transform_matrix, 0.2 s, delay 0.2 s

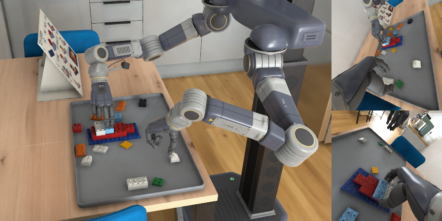R 557 3 75, 0 0 -100, -1 100 0, 57, tips 15 10 124, 24 82 125, 7 83 125, -10 40 66, -22 39 59. L 419 290 142, 0 0 -100, -58 82 0, 39, tips 15 -19 124, 24 -74 125, 6 -74 125, -10 -40 66, -22 -39 60. Base. Camera 663 1242 907, -21 -81 -54, -97 24 2
right matrix: -1.000 -0.006 0.001 0.557 -0.006 1.000 0.000 0.003 -0.001 0.000 -1.000 0.075; gripper: 0.057; thumb: 0.015 0.010 0.124; index: 0.024 0.082 0.125; middle: 0.007 0.083 0.125; ring: -0.010 0.040 0.066; little: -0.022 0.039 0.059
left matrix: -0.816 -0.578 0.002 0.419 -0.578 0.816 0.002 0.290 -0.003 0.001 -1.000 0.142; gripper: 0.039; thumb: 0.015 -0.019 0.124; index: 0.024 -0.074 0.125; middle: 0.006 -0.074 0.125; ring: -0.010 -0.040 0.066; little: -0.022 -0.039 0.060
base: 0.000 0.000 0.000

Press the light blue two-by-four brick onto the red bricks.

right matrix: -1.000 -0.015 -0.001 0.557 -0.015 1.000 -0.001 0.003 0.001 -0.001 -1.000 0.075; gripper: 0.037; thumb: 0.015 0.020 0.124; index: 0.024 0.072 0.125; middle: 0.007 0.072 0.125; little: -0.021 0.039 0.059
left matrix: -0.816 -0.578 0.002 0.419 -0.578 0.816 0.003 0.290 -0.003 0.001 -1.000 0.141; middle: 0.006 -0.073 0.125; little: -0.021 -0.039 0.060
